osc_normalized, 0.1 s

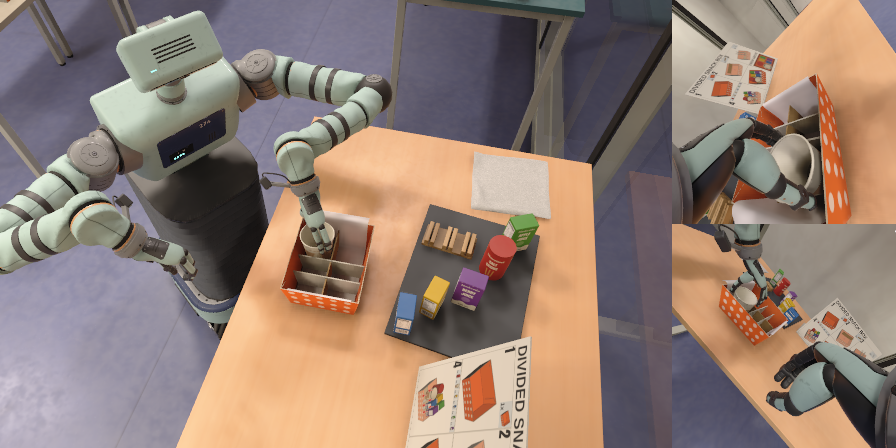R 499 -221 193, 0 0 -100, 76 64 0, 14, tips 13 26 104, 17 53 105, 4 53 105. L 549 72 92, 2 5 -100, -97 25 0, 73, tips 13 3 105, 17 -83 105, 3 -81 105. Base. Camera 1065 -278 1023, -45 36 -82, 64 77 -2

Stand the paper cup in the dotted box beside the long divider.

[0.000, 0.000, 0.000, 0.000, 0.000, 0.000, 0.65, 0.000, 0.000, 0.000, 0.000, 0.000, 0.000, 0.000, 0.000, 0.000, 0.000, 0.001, -0.003, 0.000, 0.000, 0.000, -0.82, 0.000, 0.012, 0.000, 0.000, -0.013, 0.000, 0.000, 0.000, 0.000, 0.000, 0.000, 0.000]
